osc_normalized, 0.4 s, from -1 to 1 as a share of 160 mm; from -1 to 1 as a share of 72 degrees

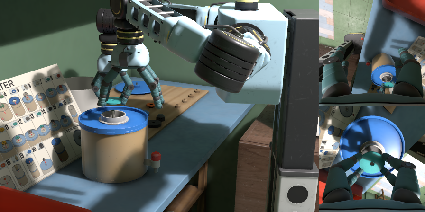R 415 40 219, 0 0 -100, -97 -26 0, 41, tips 19 -28 131, 19 29 131, -19 28 131, -19 -27 131. L 329 285 296, 0 0 -100, 100 -5 0, 112, tips 18 66 131, 19 -66 131, -19 -66 131, -19 66 131. Base. Camera 182 1366 640, 7 -95 -31, -100 -8 1

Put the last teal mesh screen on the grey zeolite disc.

[-0.005, 0.004, -0.138, 0.000, 0.000, 0.000, 0.54, 0.000, 0.000, 0.000, 0.006, 0.000, 0.000, 0.006, 0.000, 0.000, 0.006, 0.000, 0.000, 0.000, 0.000, 0.000, 0.000, 0.000, 0.000, -1.00, 0.000, 0.000, 0.000, 0.000, 0.000, 0.000, 0.000, 0.000, 0.000, 0.000, 0.000, 0.000, 0.000, 0.000, 0.000]
